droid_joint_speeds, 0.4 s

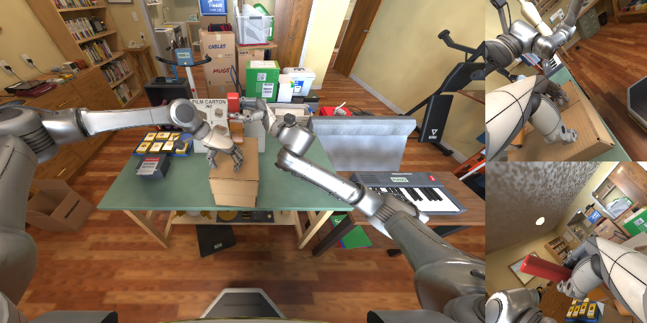R joints 40 37 -46 113 -4 -16 133, 632 31 1200, 5 100 -4, 96 -4 28, 17, tips 15 29 134, 25 60 135, 6 65 136, -12 71 130. L joints 75 57 -78 99 -66 50 134, 536 63 1025, 0 0 -100, 4 100 0, 60, tips 12 -13 134, 25 -89 135, 6 -89 135, -12 -90 131. Torso joints 766. Base. Head 0 46. Camera 138 -1 1466, 69 0 -72, 0 -100 0

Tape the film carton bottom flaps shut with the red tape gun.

[-0.17, -0.02, 0.02, 0.19, -0.16, -0.05, -0.10, 0.98, 0.000, 0.001, 0.002, 0.000, 0.000, 0.000, 0.000, 0.000, 0.000, 0.001, 0.000, 0.003, -0.11, 0.15, 0.13, -0.40, 0.29, 0.33, -0.59, 0.51, 0.003, -0.013, 0.000, -0.001, 0.012, 0.000, 0.000, 0.010, 0.000, 0.000, 0.013, 0.000, 0.001, 0.000, 0.000, 0.000, 0.00, 0.00]
